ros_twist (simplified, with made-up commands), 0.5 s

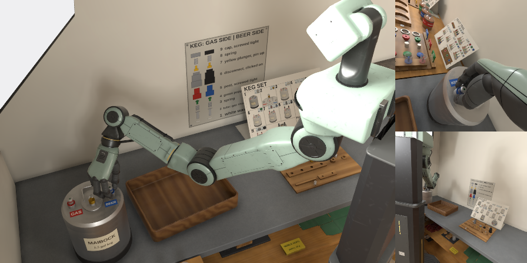R 665 264 1025, 0 -1 -100, -23 97 -1, 18, tips 19 37 149, 31 74 150, 8 75 150, -14 49 76. Base. Camera -234 819 2115, 51 -58 -64, -76 -64 -3

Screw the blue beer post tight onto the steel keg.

twist: {linear: {x: 0.001, y: 0.001, z: -0.001}, angular: {x: 0.01, y: -0.01, z: -1.52}}
gripper: {position: 0.003}
thumb: {thumb_x: 0.001, thumb_y: 0.009, thumb_z: -0.003}
index: {index_x: -0.001, index_y: -0.003, index_z: 0.000}
middle: {middle_x: 0.000, middle_y: -0.002, middle_z: -0.001}
ring: {ring_x: 0.000, ring_y: 0.002, ring_z: -0.010}
cmd_vel: {linear: {x: 0.000, y: 0.000}, angular: {z: 0.000}}
